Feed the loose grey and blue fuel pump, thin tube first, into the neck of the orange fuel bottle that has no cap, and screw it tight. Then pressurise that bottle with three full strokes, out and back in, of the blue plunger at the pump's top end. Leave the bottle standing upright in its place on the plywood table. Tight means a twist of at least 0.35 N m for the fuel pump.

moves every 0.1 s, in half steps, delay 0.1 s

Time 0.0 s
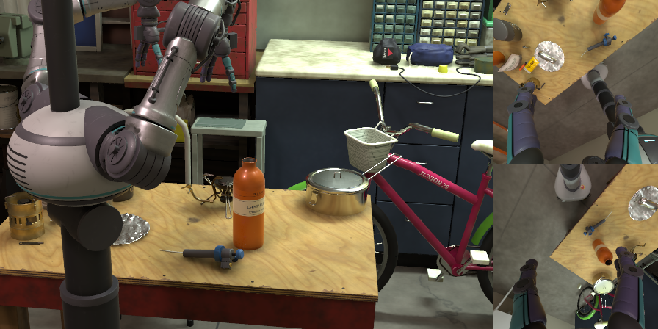C521 R487599624500600500439500579083t500450596i508549597m492549597e477562569 L446604674500600500561500421083t500550596i508451597m492451597e394573659

hold
R500502497500496500500 L503508497500504500500
R502506493500488500500 L507520496500508497500
R505512488500476500500t500503501i500498501m500498501 L513534494500514494500t500497501i500502501m500502501
R508516485500468500500t500508503i500494502m500494502 L518548490502518493500t500491503i500507502m500507502
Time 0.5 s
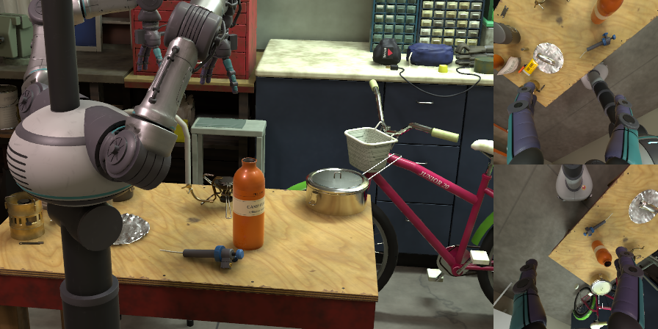C521 R488600623500600500434500575083t500450596i508549597m492549597e478562569 L447607673502600500558499418083t500550596i508451597m492451597e394573659

R508518482500464500500t500502500i500499500m500499500 L519558489501522492500t500498500i500501500m500501500
R508520482500462500500t500507502i500494502m500494502 L522560489501522492500t500492502i500506502m500506502
R508520482500462500500t500497498i500502499m500502499 L522560489501522492500t500503498i500499499m500499499
R508520482500462500500t500501500i500499500m500499500 L522558489501524492500t500498500i500502500m500502500e506524516
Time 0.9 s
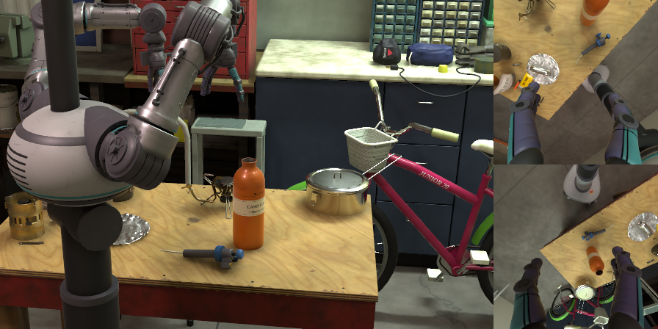C521 R490604619500600500416500554077t500456598i508545598m492545598e481562565 L452619671508600500544497410076t500543598i508456598m492456598e393577662

R508520482500462500500t500510502i500492502m500492502 L522558489501524492500t500489501i500508501m500508501e509526516
R508520482500462500500t500500499i500500499m500500499 L521560490501522492500t500501499i500500499m500500499
R508518482500462500500t500499499i500502499m500502499 L521560490501522492500t500500499i500500499m500500499
R510518481500462500500t500509501i500494501m500494501 L522558489501522492500t500494500i500505500m500505500
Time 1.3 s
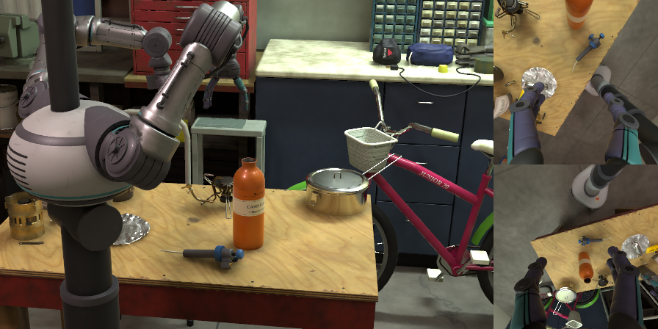C521 R491609615500600500404500528071t500459598i508542599m492542599e486562561 L457632669514599499528495404070t500540598i508459598m492459598e395582665

R510520481500462500500t500499499i500501499m500501499 L522558489502522490500t500502499i500499499m500499499
R508520482500462500500t500501500i500500499m500500499 L522558489502522490500t500497500i500502500m500502500
R507520481500462500500t500508499i500494500m500494500 L522560489501524492500t500505499i500498499m500498499
R507520481500462500500t500498499i500501499m500501499 L521560490501524492500t500502499i500498499m500498499e525528510
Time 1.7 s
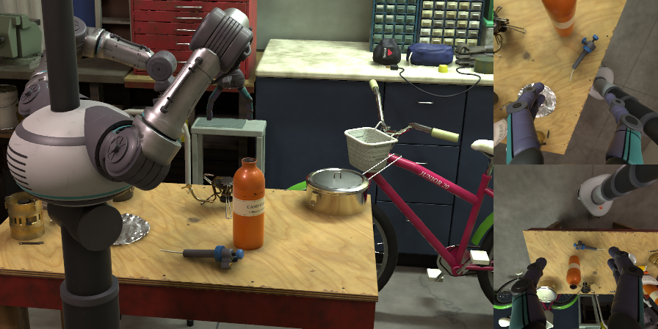C521 R493613611500600500400500499069t500461598i508542598m492542598e490563557 L462645666520598497510495401067t500539597i508460598m492460598e399586667

R508518482500462500500t500498499i500501500m500501500 L521558490501522492500t500500499i500499499m500499499e522530510
R508518482500462500500t500503499i500497500m500497500 L522558489501522492500t500500499e526530509
R508520482500462500500t500498499i500501499m500501499 L522560489501522492500t500499500i500501500m500501500e529530506
R508520482500462500500t500499499 L522558489501522492500t500494501i500505501m500505501e528530505
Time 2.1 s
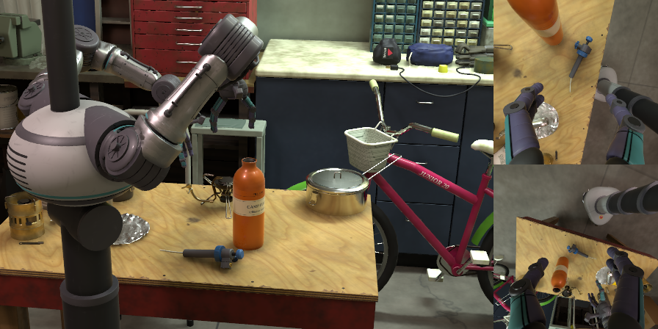C521 R495618608500600500405500470063t500464597i508539598m492539598e494565553 L466658664525597493493495400069t500540596i508459597m492459597e405592669

R508520482499462498500t500507500i500496500m500496500 L521558490503522492500t500499500i500502500m500502500e530532504
R508518482499462498500t500499499i500500499m500500499 L521558490503524492500t500496501i500504501m500504501
R508520482500464500500t500498500 L522560489501524492500t500489500i500509501m500509501
R508520482500464500500t500502500i500497500m500497500 L522560489501522492500t500501500i500499500m500499500
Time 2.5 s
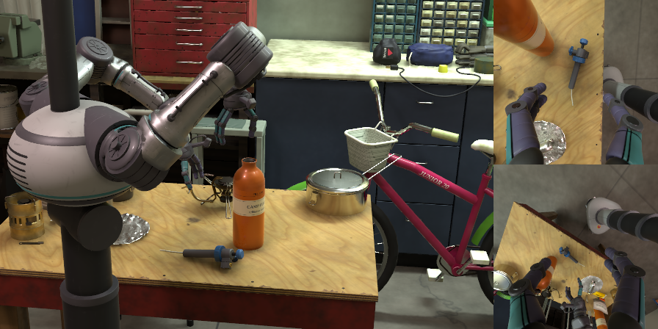C521 R497622604500600500417500444062t500465596i508538597m492538597e498568550 L471671662529595490475498403062t500536597i508463597m492463597e412599670

R508520482500462500500t500499500i500499500m500499500 L522562489501520492500t500496500i500505500m500505500
R507520481500462500500t500503500i500496500m500496500 L522564489500518494500t500505499i500498499m500498499
R507520481500462500500t500509500i500491501m500491501 L525564489500512494500t500499499i500501499m500501499
R508518482500462500500t500499500i500499500m500499500 L525562489500506497500t500503499i500498499m500498499
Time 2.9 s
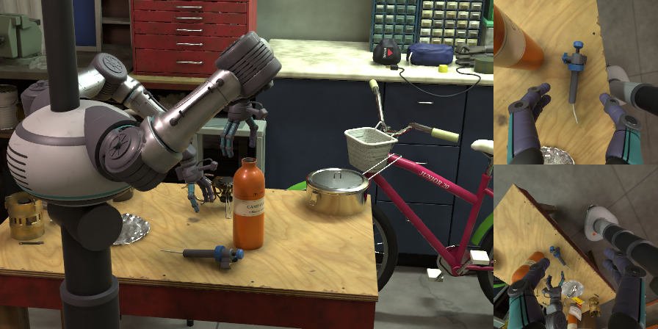C521 R499627600500600500436500423059t500465597i508536597m492536597e502571546 L476685659532594486461499408056t500534597i508466597m492466597e419608669

R508518482500464500500t500505500i500495500m500495500 L521558490
R508516485500468500500t500495499i500502499m500502499 L518554490
R505512488500476500500t500497499 L515540493e515542487
R502508493500486500500 L510526497e508530491
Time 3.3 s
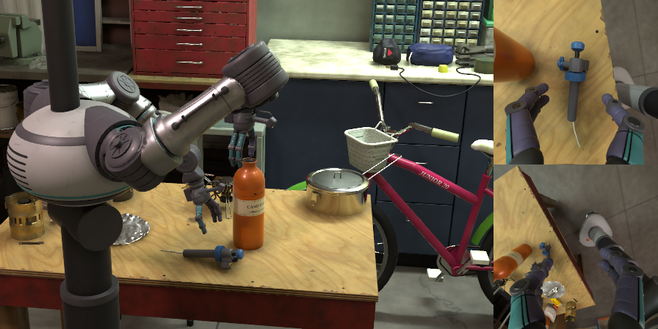C521 R501630596500600500458500409054t500467596i508532597m492532597e504574543 L481698657533593485460500408059t500536596i508465597m492465597e426618665

R500504497500492500500 L503514500
hold
hold
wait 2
L506510498t500499500i500501500m500501500
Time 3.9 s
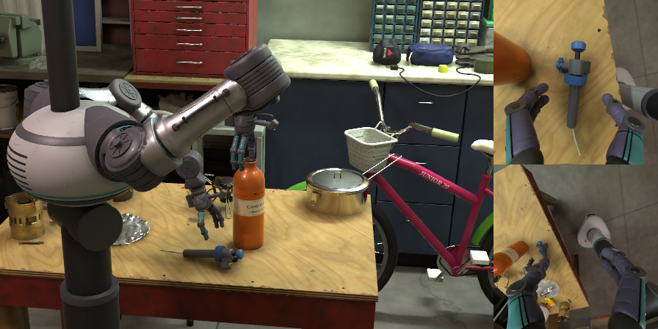C521 R501631596500600500462500407058t500465596i508534597m492534597e505575542 L482700657533593486460500408060t500536596i508465597m492465597e427622664

L509524495t500498500i500502500m500502500
L513538494t500494500i500504500m500504500
L515546493t500499500i500502500m500502500
L515546493t500498500i500503500m500503500
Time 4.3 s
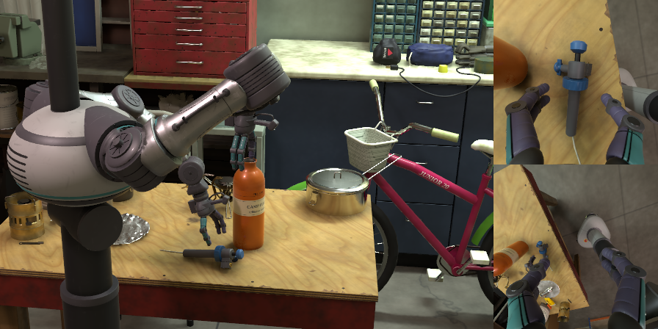C521 R501631596500600500462500407058t500465596i508534597m492534597e505575542 L483705656533593486460500408056t500534596i508467597m492467597e429627662

L513540494t500491500i500508500m500508500
L509528495t500499500i500501500m500501500
L506516498
L502508499t500504500
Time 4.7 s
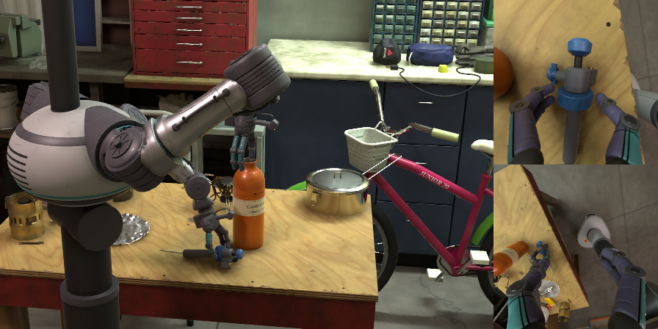C521 R501631596500600500462500407058t500465596i508534597m492534597e505575542 L486714655532593486460500408045t500528596i508472597m492472597e432635656

L500502500499500498500
hold
Lt500499500i500502500m500502500
Lt500495500i500506500m500506500
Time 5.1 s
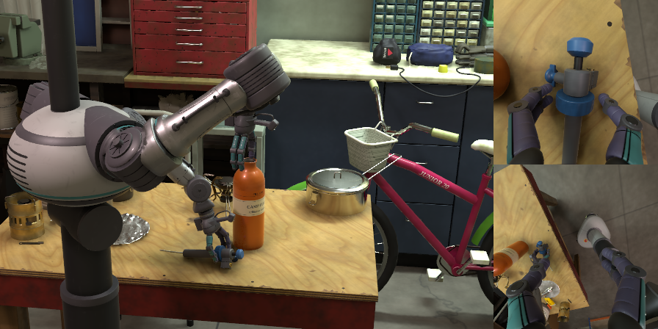C521 R501631596500600500462500407058t500465596i508534597m492534597e505575542 L487715655533593485460499408051t500532596i508469597m492469597e432637655

Lt500492500i500509500m500509500
Lt500489500i500511500m500511500
Lt500490500i500511500m500511500
Lt500499500i500501500m500501500
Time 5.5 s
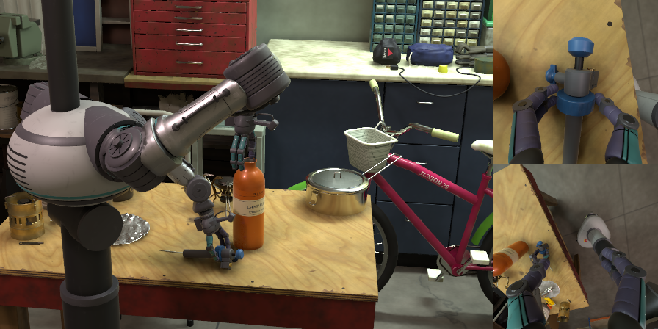C521 R501631596500600500462500407058t500465596i508534597m492534597e505575542 L487715655533593485460500408037t500525596i508477597m492476597e432637655

Lt500488496i500507498m500509498
Lt500476491i500515495m500517495
Lt500469485i500522492m500524491
Lt500472487i500517494m500527490
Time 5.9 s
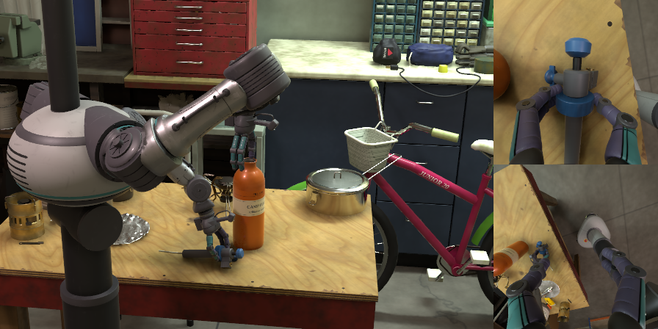C521 R501631596500600500462500407058t500465596i508534597m492534597e505575542 L487715655533593485460500408032t500522596i508482596m492476597e432637655

Lt500471486i500519493m500529489
hold
Lt500474489i500517495m500527491
Lt500479493i500512497m500523493
hold
Le511488498
Le517482496
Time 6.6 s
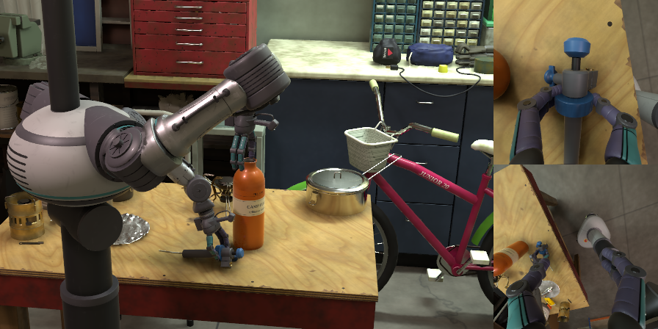C521 R501631596500600500462500407058t500465596i508534597m492534597e505575542 L487715655533593485460499408031t500522595i508482596m492476597e432637655

Le517486496
L500494500
L500472500
L500452500502498496500
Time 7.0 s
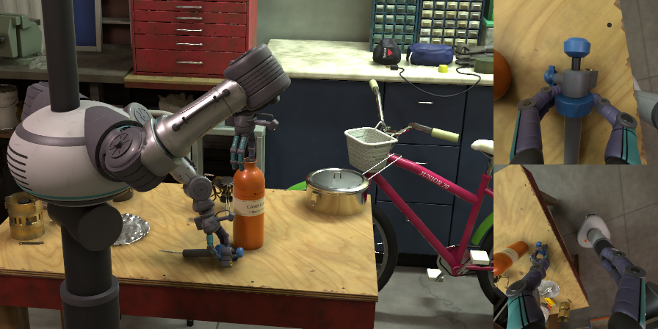C521 R501631596500600500462500407058t500465596i508534597m492534597e505575542 L487714655533593485460500408031t500522596i508482596m492476597e436633654

L502442496501494483500
L501442492499488472500t500477491i500514496m500524492
L501446489497486469500t500474489i500516495m500526490
L501452489498486467500t500471487i500518494m500529489e504450505
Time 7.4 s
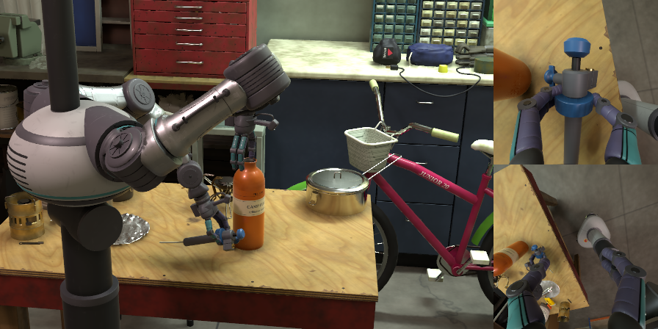C521 R501631596500600500462500407058t500465596i508534597m492534597e505575542 L487701654547587488466505406031t500522596i508482596m492476597e435620659

L502454490498486467500t500471486e504462502
L503454492500484466500
L504454489498484464500
L502456490497486466500
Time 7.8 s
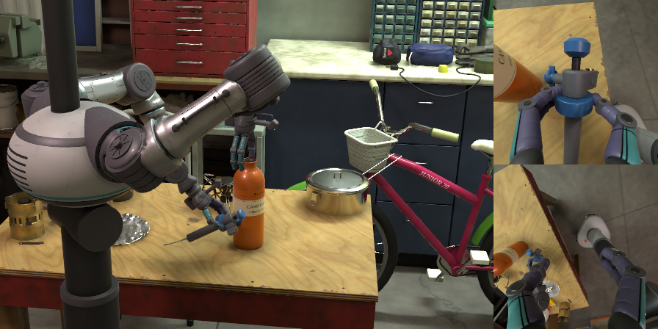C521 R501631596500600500462500407058t500465596i508534597m492534597e505575542 L488691652569572493479511403031t500521595i508482596m492476597e436610660

L502462490498486467500
L504468489500486466500t500476490i500515496m500526491
L504476489500486466500t500479493i500512497m500523493
L504482489500486466500
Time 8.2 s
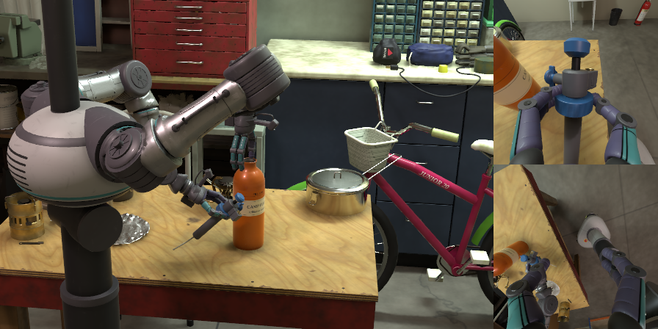C521 R501631596500600500462500407058t500465596i508534597m492534597e505575542 L489683650585553501493513401031t500522595i508482596m492476597e434609662

L504484489497484466500
L505486490497484466500
L506486489500486466500
L505486488500486466500
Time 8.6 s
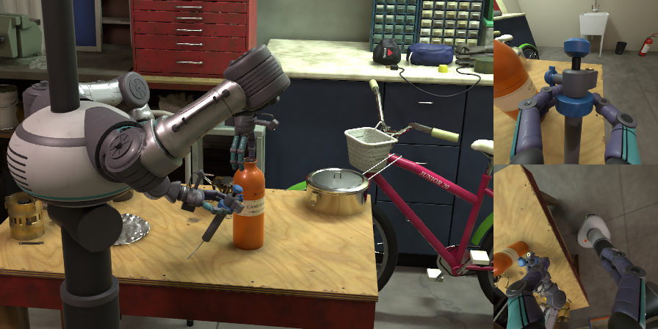C521 R501631596500600500462500407058t500465596i508534597m492534597e505575542 L490680648595530511507512401031t500522596i508482596m492476597e432616662

L505488488498486467500
L505488488498486467500
L504486489498484464500
L504486489500486466500
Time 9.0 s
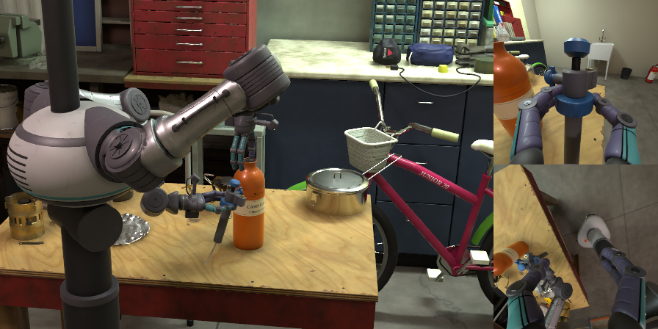C521 R501631596500600500462500407058t500465596i508534597m492534597e505575542 L491676645598505521520507402031t500522596i508482596m492476597e433625660

L505488490498488470500
L503490492498488476500
L502494493500492484500
L502496496499496490500
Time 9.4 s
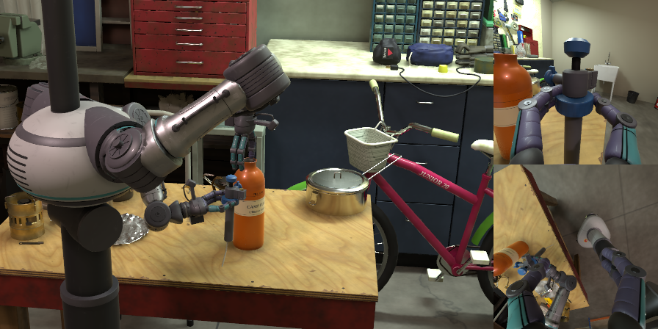C521 R501631596500600500462500407058t500465596i508534597m492534597e505575542 L492674643594486530530501405031t500522596i508482596m492476597e434633656

L502498499500498494500
hold
hold
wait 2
L502478509503498500500
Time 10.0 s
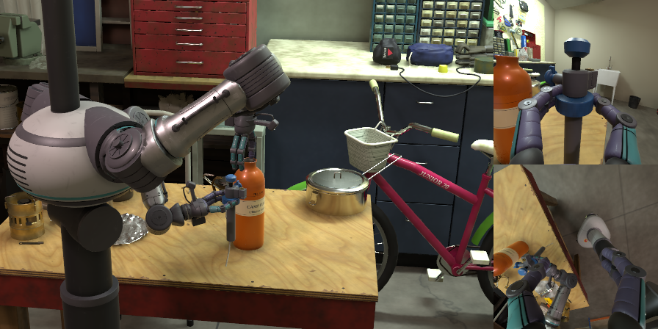C521 R501631596500600500462500407058t500465596i508534597m492534597e505575542 L492674643593483531532500405031t500522596i508482596m492476597e434635655

L504454517504494499500
L506430529507490499500
L510412536510486499500
L510404539511484498500t500477492m500524492
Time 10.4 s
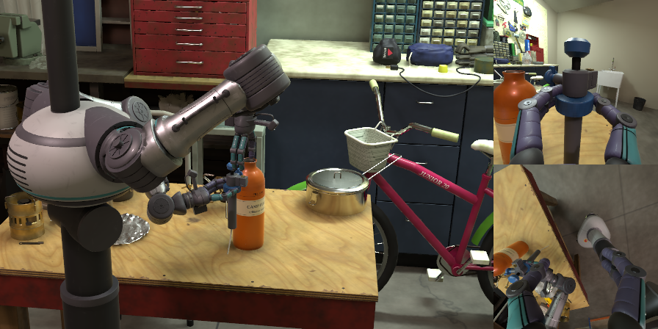C521 R501631596500600500462500407058t500465596i508534597m492534597e505575542 L493665647592481534536503407031t500522596i508482596m492476597e433628658

L510404539511484498500t500475490i500515496m500526490
L511402541511486498500t500472487i500517494m500528488
L513402539511486498500t500471487i500518494m500529488
L511402538511484498500t500471486
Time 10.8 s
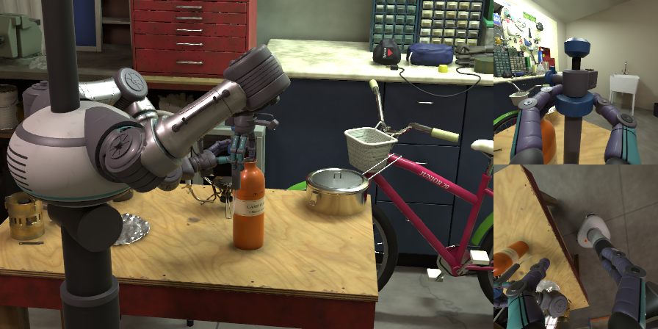C521 R501631596500600500462500407058t500465596i508534597m492534597e505575542 L496644656587477543546510412031t500522596i508482596m492477597e430613664

L511406541510484497500
L514420556509488498500
L519438571507492499500
L520468575
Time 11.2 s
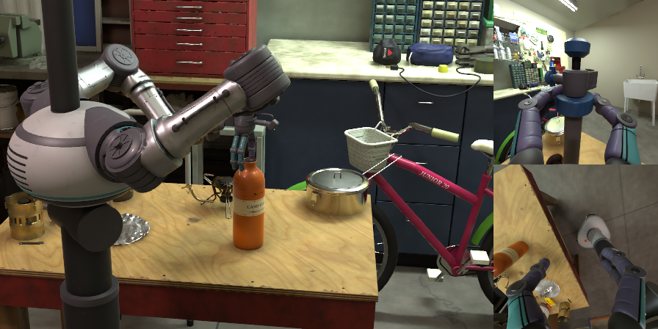C521 R501631596500600500462500407058t500465596i508534597m492534597e505575542 L499624666582472550555516418031t500522596i508482596m492477597e426601665

L519494571
L513506552
L506510532500498500500
L502506514
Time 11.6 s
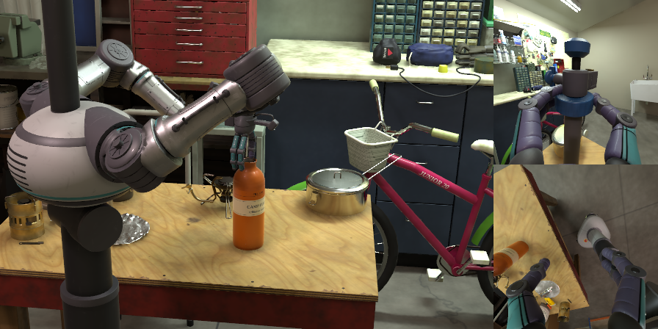C521 R501631596500600500462500407058t500465596i508534597m492534597e505575542 L503621680581471551557517419031t500522596i508482596m492477597e424600666

hold
hold
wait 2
L500510500500502497500
L502522499502502496500
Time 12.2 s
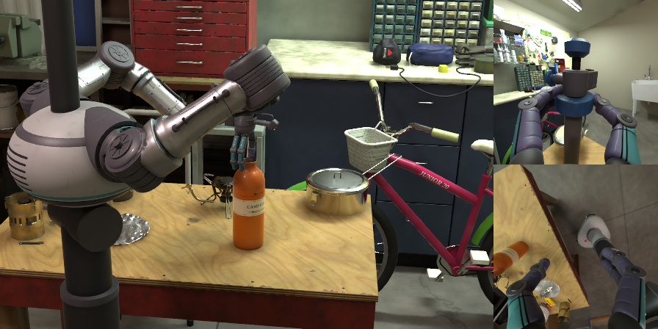C521 R501631596500600500462500407058t500465596i508534597m492534597e505575542 L503622682581471552558517420031t500522596i508482596m492477597e424601666

L502530499502500496500
L499534496
L499534493502500499500
L498532491
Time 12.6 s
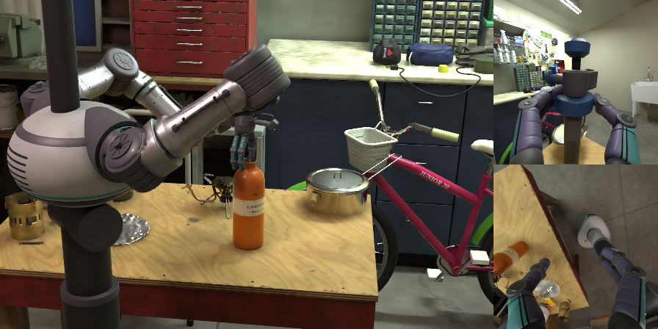C521 R501631596500600500462500407058t500465596i508534597m492534597e505575542 L503628682580469551557516420031t500522596i508482596m492477597e426605666

L498530489
L500530487
L499528490497500500500
L499530493493500501500
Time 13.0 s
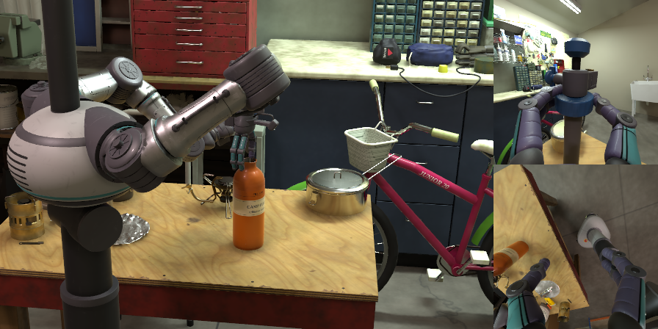C521 R501631596500600500462500407058t500465596i508534597m492534597e505575542 L503635680580468551557516420031t500522596i508482596m492477597e429610665

L500534503486500502500
L500540513480500501500
L500548516480500501500
L500554513483500502500
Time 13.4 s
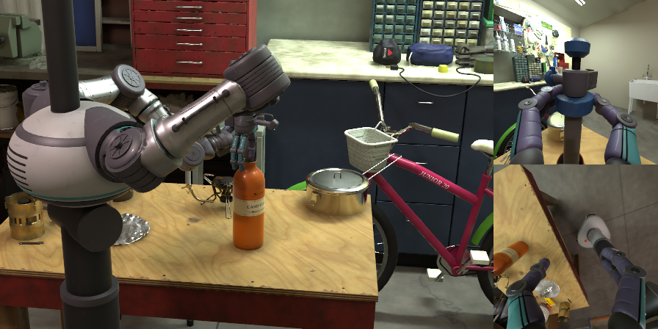C521 R501631596500600500462500407058t500465596i508534597m492534597e505575542 L503643680580474554557509418031t500522596i508482596m492477597e430614664

L501556507
L500554503
L500546500
L500536500
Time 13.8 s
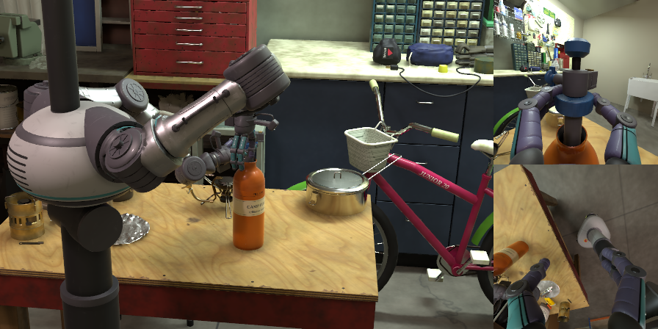C521 R501631596500600500462500407058t500465596i508534597m492534597e505575542 L503655682581479555557503418031t500522596i508482596m492477597e432622661

L499526498
L499518498
L498510501
L500506500
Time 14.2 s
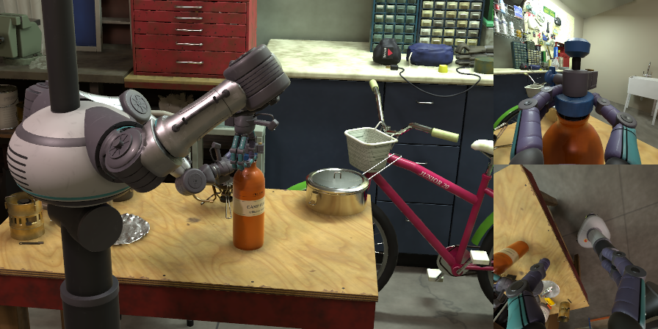C521 R501631596500600500462500407058t500465596i508534597m492534597e505575542 L503661682581479555557503418031t500522596i508482596m492477597e433627659

hold
R500500500
hold
hold
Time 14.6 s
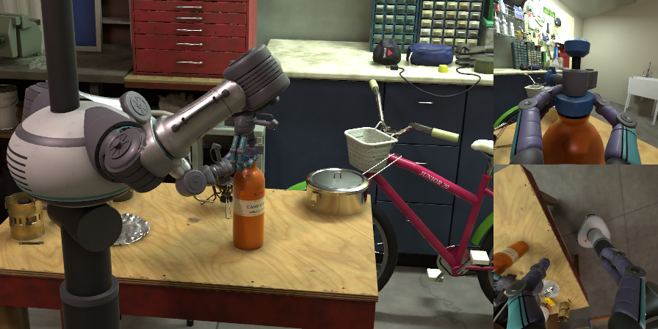C521 R501631596500600500462500407058t500465596i508534597m492534597e505575542 L503661682581478555557504418031t500521596i508482596m492477597e433628659

hold
hold
hold
Lt500472487m500529487
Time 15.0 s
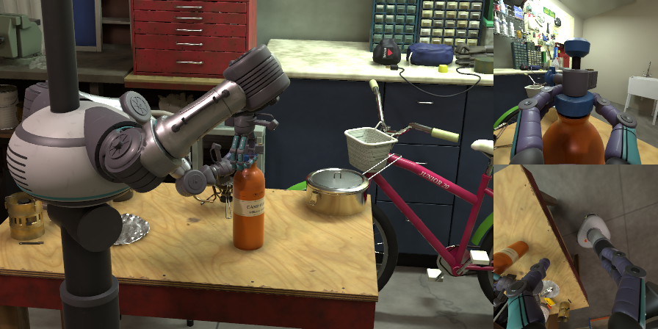C521 R501631596500600500462500407058t500465596i508534597m492534597e505575542 L503661682581478555557504418031t500522596i508482596m492477597e433628659

hold
hold
hold
hold
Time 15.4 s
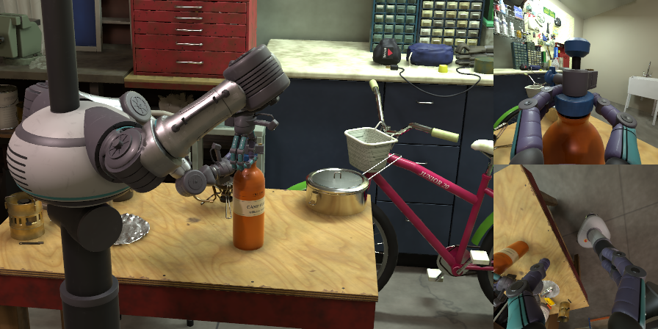C521 R501631596500600500462500407058t500465596i508534597m492534597e505575542 L503661682581478555557504418031t500522596i508482596m492477597e433628659

hold
hold
hold
hold
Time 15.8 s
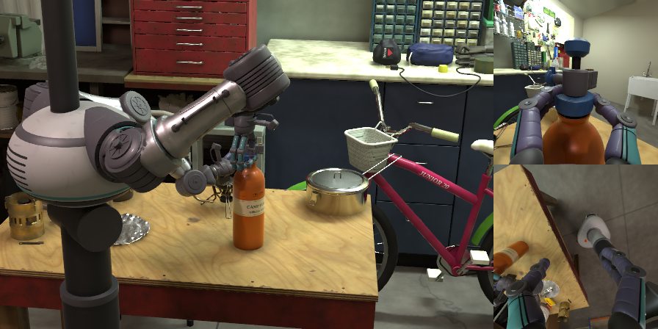C521 R501631596500600500462500407058t500465596i508534597m492534597e505575542 L503661682581478555557504418031t500522596i508482596m492477597e433628659

hold
hold
hold
hold
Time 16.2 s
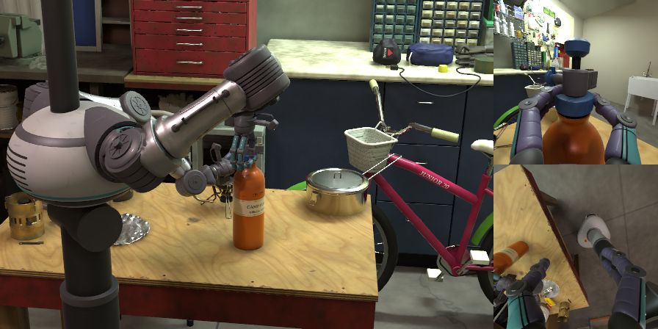C521 R501631596500600500462500407058t500465596i508534597m492534597e505575542 L503661682581478555557504418031t500522596i508482596m492477597e433628659

hold
hold
hold
hold
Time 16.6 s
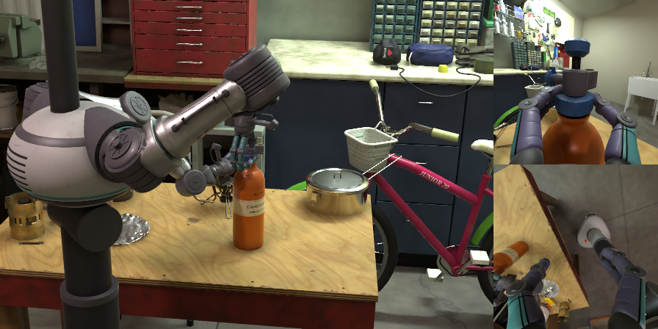C521 R501631596500600500462500407058t500465596i508534597m492534597e505575542 L503661682581478555557504418031t500522596i508482596m492477597e433628659

hold
hold
hold
hold
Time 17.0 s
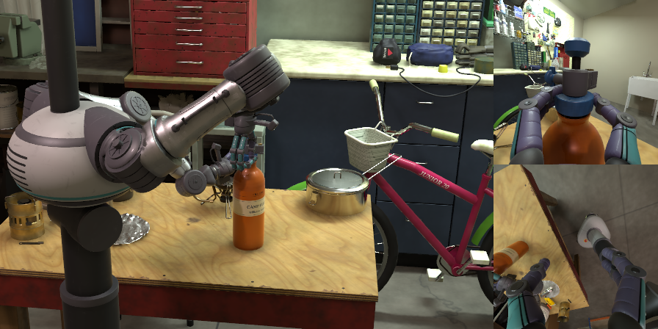C521 R501631596500600500462500407058t500465596i508534597m492534597e505575542 L503661682581478555557504418031t500522596i508482596m492477597e433628659

hold
hold
hold
hold
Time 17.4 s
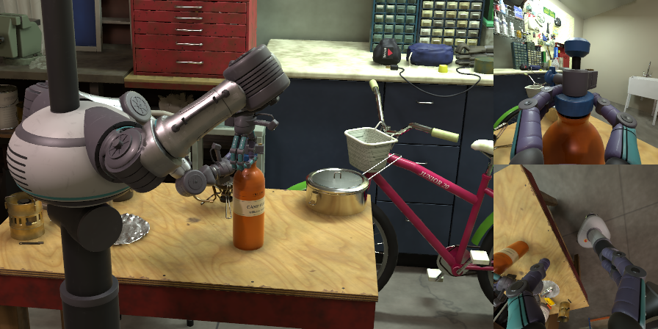C521 R501631596500600500462500407058t500465596i508534597m492534597e505575542 L503661682581478555557504418031t500522596i508482596m492477597e433628659

hold
hold
hold
hold
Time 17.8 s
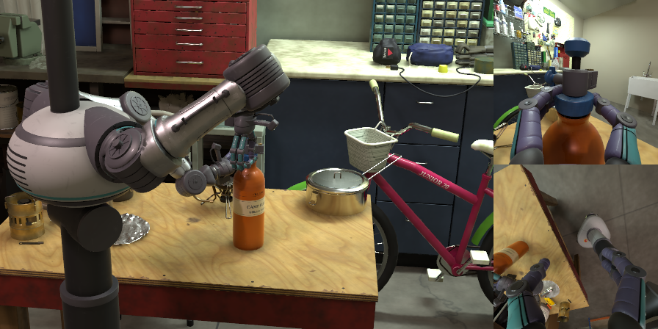C521 R501631596500600500462500407058t500465596i508534597m492534597e505575542 L503661682581478555557504418031t500522596i508482596m492477597e433628659

hold
hold
hold
hold
